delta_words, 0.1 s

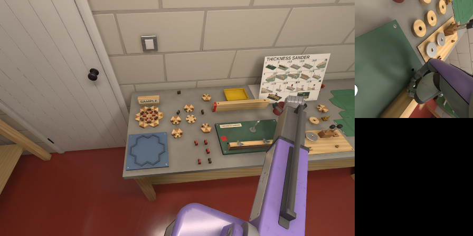R 548 786 449, -44 79 -43, 86 50 3, 0, tips 15 34 121, 16 63 122, 7 32 72, -7 27 63, -17 31 57. Base. Camera 831, 0 80 60, 100 0 0

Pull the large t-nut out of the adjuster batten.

R up 1 tipright 8t500500500i500501500m500500500r500500500l501500501 B500500500
